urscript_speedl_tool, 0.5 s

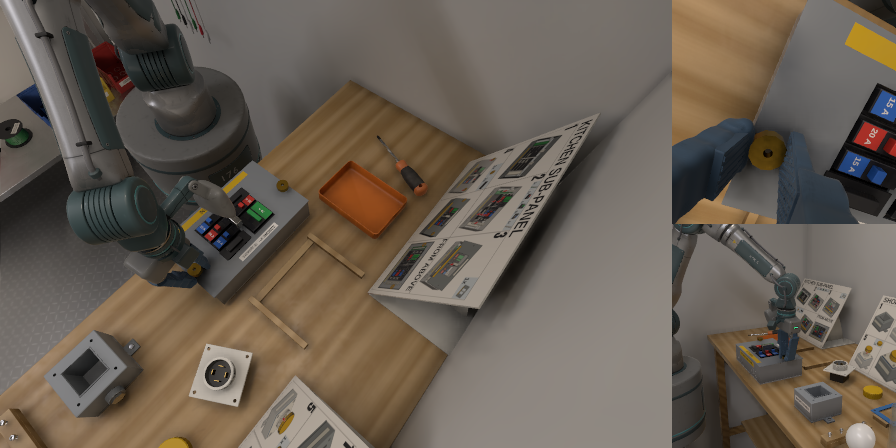R -262 631 236, 5 99 9, 52 -10 85, 23. Base. Camera 713, 0 89 45, 100 1 0

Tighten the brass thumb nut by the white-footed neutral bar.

speedl(in_tool([-0.020, -0.012, -0.001, 0.01, -0.22, 2.08]), a=5)
rq_move(255)
set_base([0.000, 0.000, 0.000])
